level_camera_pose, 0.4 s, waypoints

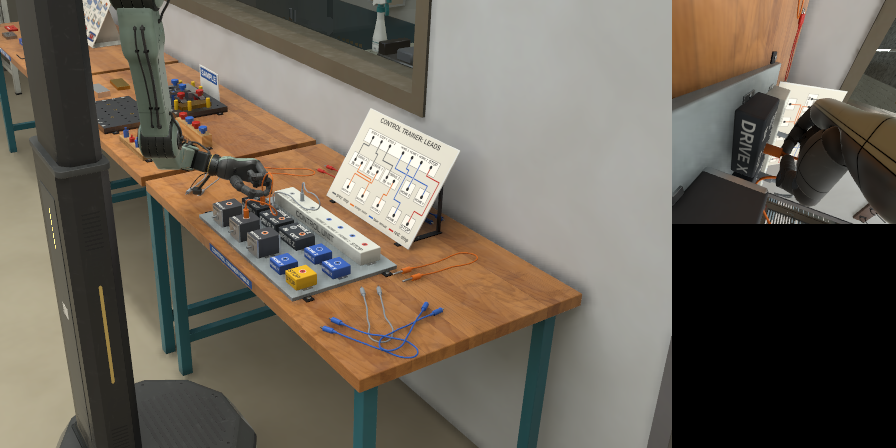R -199 1001 2225, 66 37 -66, 72 -5 69, 0, tips 19 47 127, 25 65 131, 8 54 76, -13 51 68. Base. Camera 1078, 0 44 90, 100 -1 0
R450750806566537434572495569000t500500500i500500500m500500500r500500500 B500500500

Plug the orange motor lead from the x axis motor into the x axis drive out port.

R450753805566536434572497569001t503491502i499510499m500500507r500500508
